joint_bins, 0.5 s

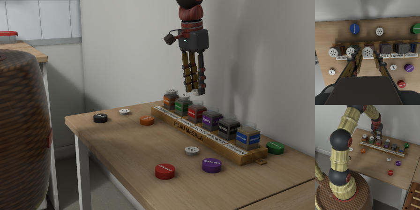R joints -23 27 37 81 0 26 2, 618 253 139, 13 6 -99, 36 -93 -1, 37. Torso joints 322. Base. Camera 325 -761 416, 16 94 -31, 99 -16 1

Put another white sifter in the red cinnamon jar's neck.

130 130 130 128 128 124 126 66 128 128 128 128
